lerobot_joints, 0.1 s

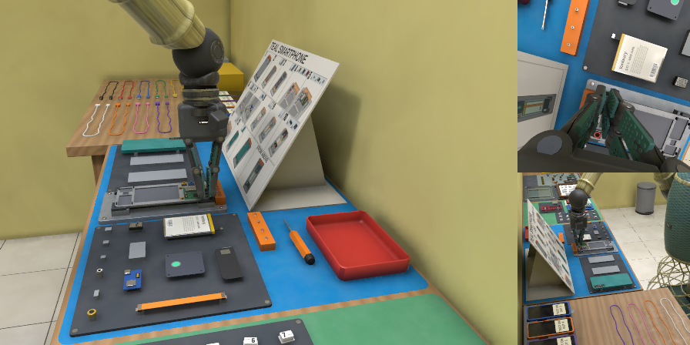R joints 144 -5 28 98 -24 -55 136, 715 29 43, -1 -15 -99, -100 7 0, 7. Torso joints 420. Camera 603 -649 359, 28 88 -39, 96 -29 2
{"j1.pos": 143.8, "j2.pos": -5.2, "j3.pos": 27.7, "j4.pos": 97.6, "j5.pos": -24.2, "j6.pos": -54.7, "j7.pos": 135.5, "grip.pos": 6, "t1.pos": 419.5}

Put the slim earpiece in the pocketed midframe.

{"j1.pos": 143.7, "j2.pos": -5.3, "j3.pos": 27.7, "j4.pos": 97.6, "j5.pos": -24.3, "j6.pos": -54.5, "j7.pos": 135.5, "grip.pos": 4, "t1.pos": 419.5}
